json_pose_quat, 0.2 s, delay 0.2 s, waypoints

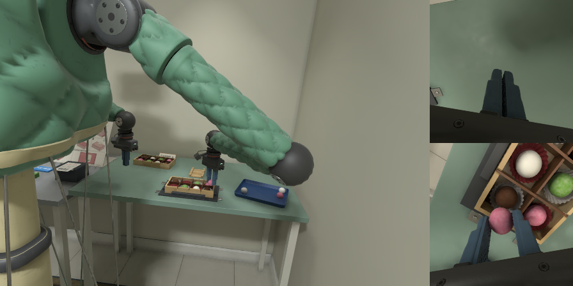R 531 -414 76, 0 -1 -100, 62 79 -1, 29. L 479 5 122, 0 0 -100, 26 97 0, 2. Base. Camera -492 -586 541, 95 16 -26, 19 -98 9
{"right": {"position": [0.531, -0.414, 0.076], "rotation": [0.001, -0.326, -0.945, 0.004], "gripper": 0.029}, "left": {"position": [0.479, 0.005, 0.122], "rotation": [0.002, -0.132, -0.991, -0.001], "gripper": 0.002}, "base": [0.000, 0.000, 0.000]}

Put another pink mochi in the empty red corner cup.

{"right": {"position": [0.512, -0.265, 0.076], "rotation": [0.002, -0.328, -0.945, 0.001], "gripper": 0.027}, "left": {"position": [0.479, 0.004, 0.122], "rotation": [0.001, -0.131, -0.991, -0.004], "gripper": 0.006}, "base": [0.000, 0.000, -0.001]}
